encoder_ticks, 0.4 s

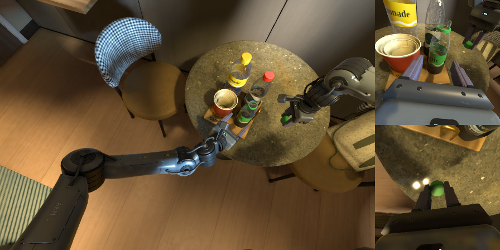R joints 95 73 -115 99 -69 -2 -139, 419 -465 889, 0 1 -100, 96 -26 0, 34. L joints 55 6 -108 90 23 -33 -120, 436 -251 904, 55 -77 -31, -81 -58 0, 69. Torso joints 436. Base. Camera 215 -10 1543, 36 -6 -93, -17 -99 0
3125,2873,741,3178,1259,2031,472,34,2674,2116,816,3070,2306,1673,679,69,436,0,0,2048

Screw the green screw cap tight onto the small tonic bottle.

3134,2849,750,3118,1243,2055,439,0,2665,2078,823,3006,2291,1696,693,69,436,0,0,2048
